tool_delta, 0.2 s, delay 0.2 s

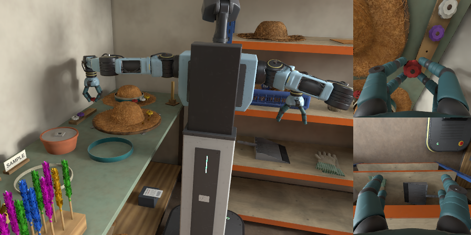R 616 541 1354, 0 100 0, -98 0 22, 112, tips 19 -66 131, 19 66 131, -19 66 131, -19 -66 131. L -478 526 1570, 0 100 0, -100 0 -8, 22, tips 19 20 131, 19 -18 130, -19 -18 130, -19 19 131. Base. Camera 1386, 1 37 93, 100 -3 0

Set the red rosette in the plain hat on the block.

R499500500500500500500t500500500i500500500m500500500r500500500 L499500500500500500497t500499499i500502499m500502499r500499499 B453501499
